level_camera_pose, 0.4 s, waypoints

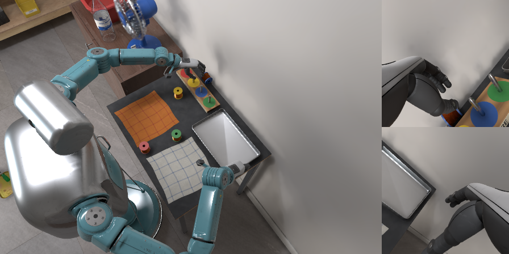R 145 1039 321, 0 100 0, 84 0 54, 96, tips 15 -12 123, 21 106 124, 4 106 125. L 19 1113 872, 38 92 -5, -91 37 -19, 27, tips 15 -26 125, 21 -68 125, 4 -68 125. Base. Camera 1250, -1 89 46, 100 2 0
R536760330500600500584500554096t500500500i500500500m500500500 L505778468538592495409537481027t500500500i500500500m500500500 B500500500

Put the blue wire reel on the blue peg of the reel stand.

L503778469538592496409537479027 B500502492
